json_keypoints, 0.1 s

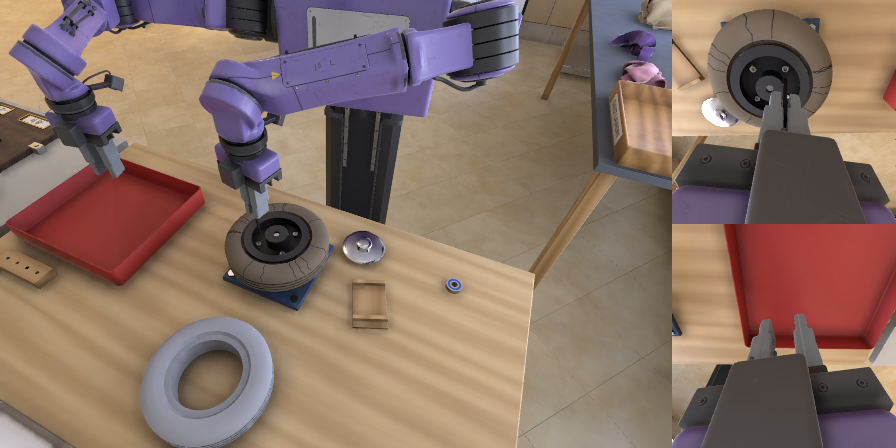R 431 -420 172, 0 0 -100, 0 -100 0, 25. L 466 -106 171, 0 0 -100, -41 -91 0, 8. Base. Camera 898 123 637, -67 -13 -73, -22 98 2
{"right": {"points": [431.2, -420.0, 291.7, 431.0, -397.7, 171.7, 431.2, -442.3, 171.7]}, "left": {"points": [466.1, -105.8, 291.0, 460.3, -118.6, 171.0, 471.9, -93.0, 171.0]}, "base": [0.0, 0.0, 0.000]}

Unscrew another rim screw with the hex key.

{"right": {"points": [431.2, -419.8, 291.6, 431.0, -397.6, 171.6, 431.1, -442.1, 171.6]}, "left": {"points": [458.9, -102.3, 290.8, 449.7, -106.5, 170.8, 467.9, -98.1, 170.8]}, "base": [-0.1, 0.0, 0.000]}
